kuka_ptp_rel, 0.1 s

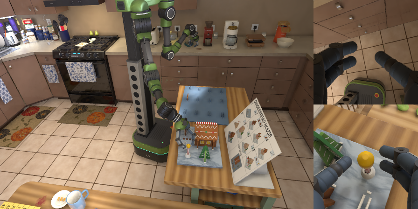R joints 51 31 58 54 -58 48, 608 -737 104, 53 -56 -64, -71 -70 2, 39, tips 0 -29 146, 12 27 147, -12 27 147. L joints 61 -6 137 11 -99 109, 230 571 206, -26 48 -84, 95 -2 -30, 25, tips 0 22 145, 12 -20 147, -12 -20 146. Torso joints 752. Base. Camera 833 -1500 942, -38 72 -57, 90 43 -6

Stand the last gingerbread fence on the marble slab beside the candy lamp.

R: PTP_REL {A1 0.06, A2 -2.17, A3 5.09, A4 -1.98, A5 -1.79, A6 3.33}
R: GRIP(38.8)
L: PTP_REL {A1 -1.39, A2 -0.91, A3 0.61, A4 1.21, A5 -0.97, A6 -1.03}
L: GRIP(24.8)
